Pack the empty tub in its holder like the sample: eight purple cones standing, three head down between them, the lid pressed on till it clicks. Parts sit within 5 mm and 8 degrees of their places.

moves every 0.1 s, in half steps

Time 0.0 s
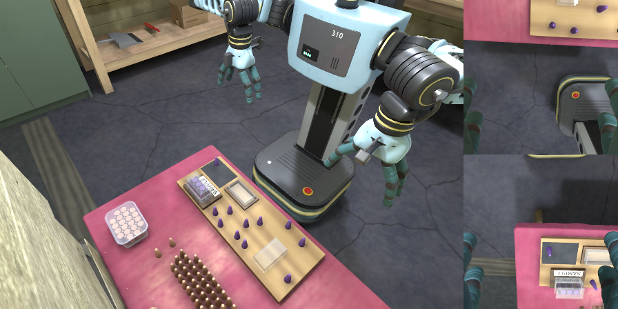C548 R506613423500600500567500426112t519434631i519566631m481566631r481434631e477570493 L567606333500600500433500574112t519566631i519434631m481434631r481566631e639564356

R501500502 L501498502
B503503499
B512512497
B523523493
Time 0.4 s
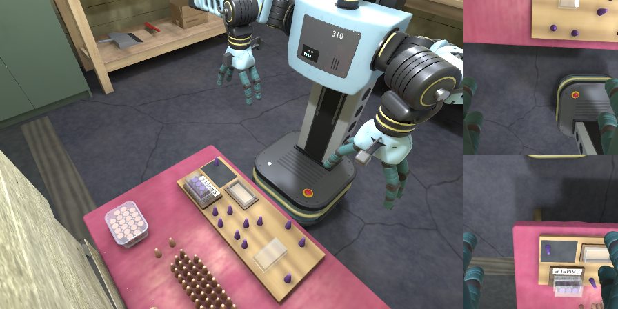C548 R505613420500600500567500426112t519434631i519566631m481566631r481434631e477570490 L565605330500600500433500574112t519566631i519434631m481434631r481566631e638564353

B533532491
B539537489
B539539489
B535535490
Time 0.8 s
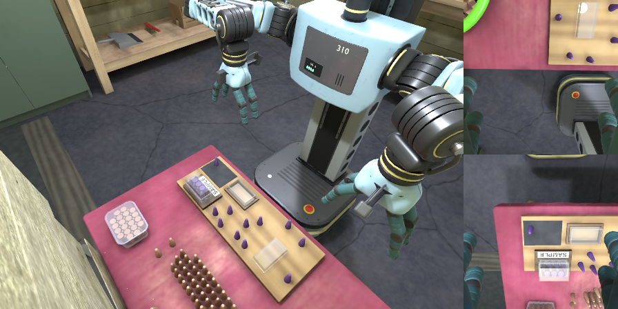C548 R502614399500600501564500423112t519434631i519566631m481566631r481434631e476570472 L559606307500600501436500576112t519566631i519434631m481434631r481566631e633564330

B528527492
B518517495
R499498509
hold
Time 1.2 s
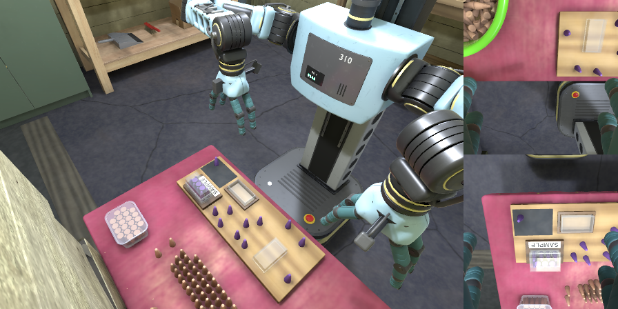C548 R501614391500600501563500423112t519434631i519566631m481566631r481434631e475570463 L557606299500600501437500577112t519566631i519434631m481434631r481566631e630564318

hold
hold
hold
hold
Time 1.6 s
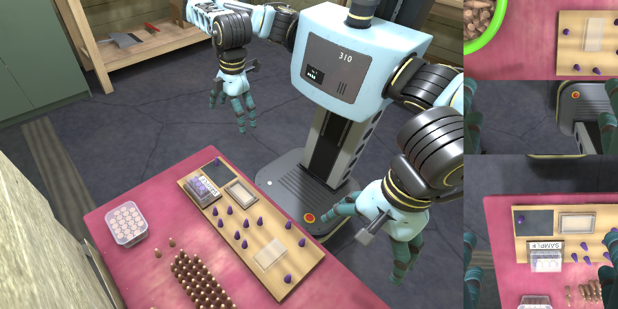C548 R501614392500600500563500423112t519434631i519566631m481566631r481434631e475570463 L557606299500600500436500577112t519566631i519434631m481434631r481566631e630564319

hold
hold
hold
hold
R498500505499506498500t500508500i500492500m500492500r500508500 L490504514499504503500t500492500i500508500m500508500r500492500
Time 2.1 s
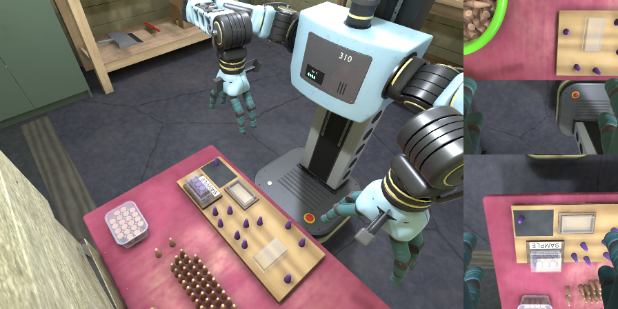C548 R501613392500600500563500423112t519434631i519566631m481566631r481434631e475570463 L557606299500600500437500577112t519566631i519434631m481434631r481566631e630564318

R493502509499512496500t500512500i500488500m500488500r500512500 L474512528498510507500t500488500i500512500m500512500r500488500
R484506516497524492500t500511500i500489500m500489500r500511500 L452524551496518512500t500489500i500512500m500512500r500488500
R479510520498534488500t500511499i500489499m500489499r500510499 L435532569495524517500t500489500i500511500m500511500r500489500
R474510524497540486500t500511500i500489500m500489500r500511500 L423538582494530519500t500489500i500511500m500511500r500489500
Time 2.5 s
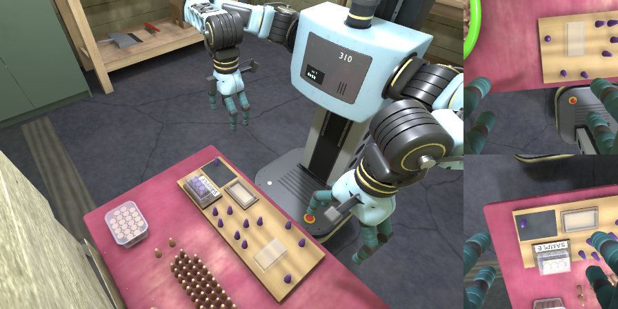C548 R498615394505600499550496414086t519450631i519551631m481551631r481448631e474571467 L548611308493600498446497584087t519551631i519448631m481448631r481552631e628564318

R474510524497540486500t500511500i500489500m500489500r500511500 L420542586493532522500t500489500i500511500m500511500r500489500e469496496
R473510525495540487500t500512500i500488500m500488500r500512500 L419542588493532524500t500498500i500504500m500504500r500496500e463492498
R473512525498542488500t500512500i500489500m500489500r500511500 L419542588493532524500t500489499i500518499m500518499r500482499
R473510525498542488500t500512500i500489500m500489500r500511500 L419542588495532523500t500499500i500502500m500502500r500498500
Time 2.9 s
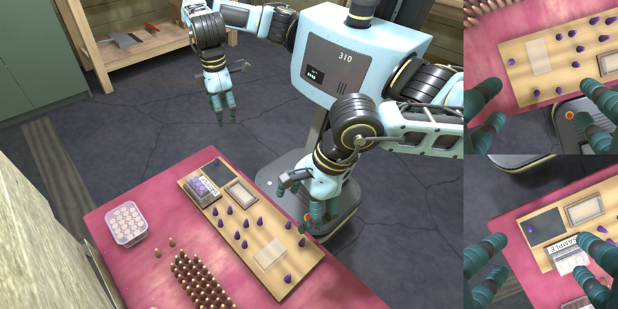C548 R493617398513599494526491404058t519464631i519538631m481538631r481461631e474574475 L533618324480598496464496593063t519540631i519461631m481461631r481539631e622563317

R474510522497542486500t500512500i500488500m500488500r500512500 L421544587495532523500t500487499i500519498m500519498r500481498
R472510523497542486500t500512500i500488500m500488500r500512500 L421544587495532523500t500502500i500496500m500496500r500504500
R472512523495542487500t500505500i500488500m500488500r500512500 L421544587494534525500e436500504
R473510525495540487500t500504500i500494500m500494500r500506500 L419544588494534525500
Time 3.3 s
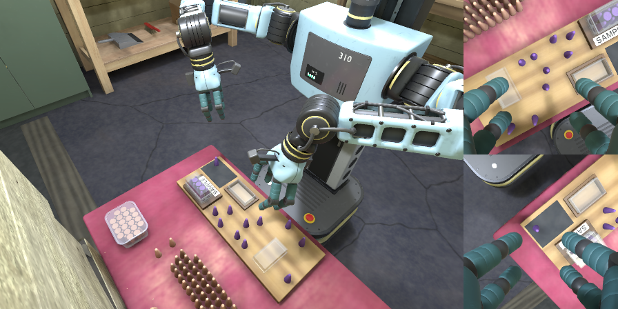C548 R488619402519597488500488401033t519476631i519525632m481525632r481474632e474577483 L518626339466594498483496599062t519540631i519462631m481462631r481538631e611564317

R473510525497540486500i500498499m500498499r500502499 L421544587493534524500
R470510523497542486500t500506499i500494498m500494498r500506498e508508542 L422544587493532524500
R470512523498542488500t500501500i500498500m500498500r500502500 L426542584495532523500
R470510523498542488500 L439534568497526520500
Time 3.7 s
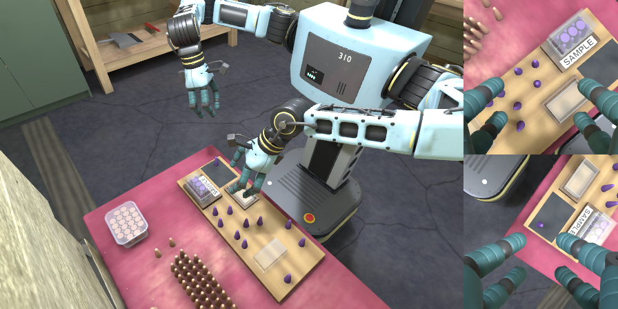C548 R483621406523595481473487405026t519479631i519522631m481522631r481478631e475579491 L504634354455589503503499600066t519541631i519459631m481459631r481541631e597565319

R472510523497540486500 L456524549497520516500e453510512
R470510523497542486500 L476512528
R470510523495542487500
R471510525496542489500
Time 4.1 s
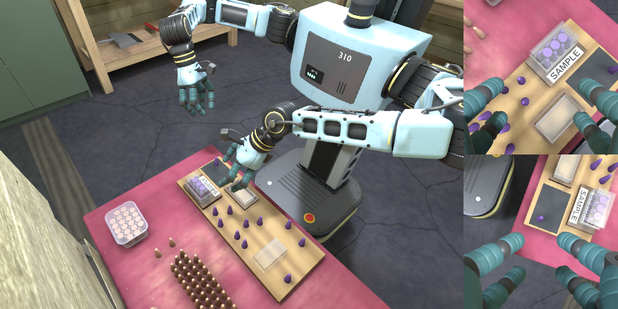C548 R478623409525593474451489413028t519478631i519522631m481522631r481477631e478582499 L500636359451587505510500600066t519541631i519459631m481459631r481541631e591566321

R470510523498540488500
R470510523498540488500
R470510523497542486500
R471512525497542486500
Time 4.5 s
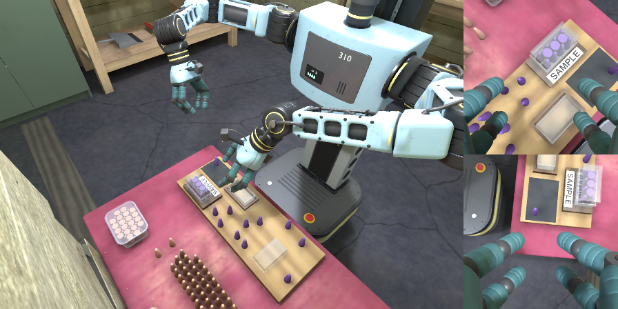C548 R471625414525590464428493431028t519478631i519522631m481522631r481477631e481584505 L500636359450587505510500600066t519541631i519459631m481459631r481541631e591566321

R469512526497542486500
R469510526496540489500
R471510525496540489500
R478508521497532491500
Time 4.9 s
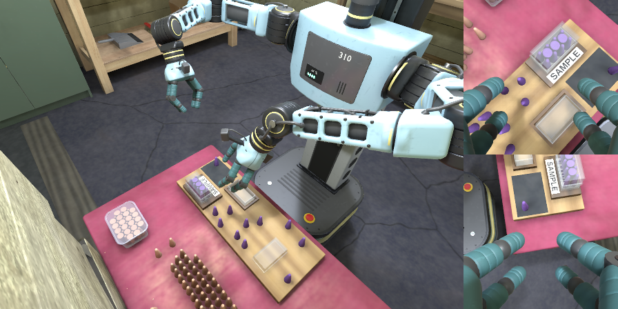C548 R466627418522587456413498452028t519478631i519522631m481522631r481477631e484585512 L500636359450587505510500600066t519541631i519459631m481459631r481541631e591566321

R484506514499524492500
R492502507
R497500503
hold
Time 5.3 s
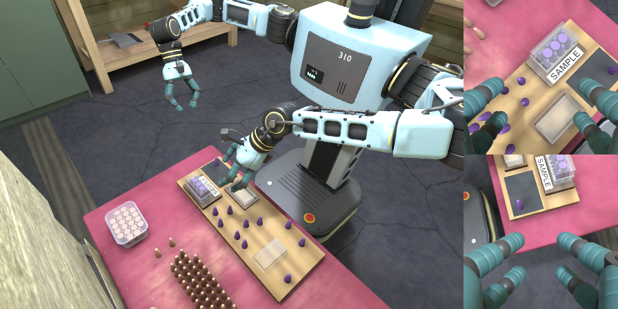C548 R464628420521587454409500458028t519478631i519522631m481522631r481477631e486586514 L500636359450587505510500600066t519541631i519459631m481459631r481541631e591566321

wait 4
R504498499
R506496500 L504498499
hold
hold
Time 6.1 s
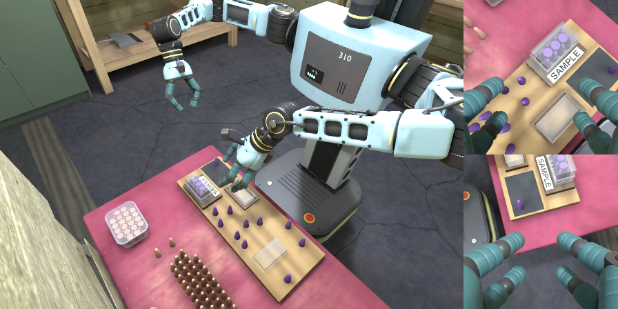C548 R464627420521587455409500458028t519478631i519522631m481522631r481477631e486586514 L500636359450587505510500600066t519541631i519459631m481459631r481541631e592566321

hold
hold
L498514494t500488500i500511500m500511500r500489500
R502500499 L495530487
L491558474t500488500i500511500m500511500r500489500
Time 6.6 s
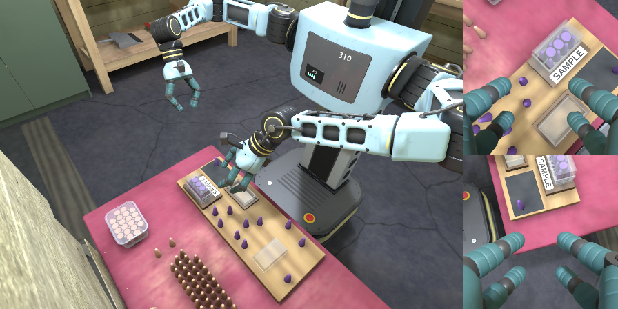C548 R464628420521587455409500458028t519478631i519522631m481522631r481477631e486586514 L499640357450587505510500600048t519531631i519467632m481467632r481533632e591567321

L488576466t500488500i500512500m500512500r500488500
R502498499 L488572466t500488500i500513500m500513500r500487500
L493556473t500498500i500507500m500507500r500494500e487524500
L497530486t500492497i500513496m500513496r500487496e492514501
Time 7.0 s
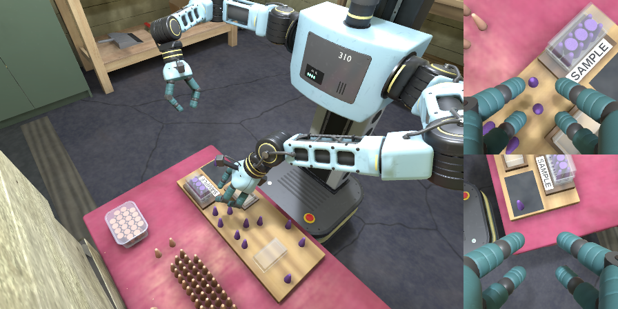C548 R464628420521587455409500458028t519478631i519522631m481522631r481477631e486586514 L497652352450587505510500600027t519521631i519478632m481478632r481522632e589574320

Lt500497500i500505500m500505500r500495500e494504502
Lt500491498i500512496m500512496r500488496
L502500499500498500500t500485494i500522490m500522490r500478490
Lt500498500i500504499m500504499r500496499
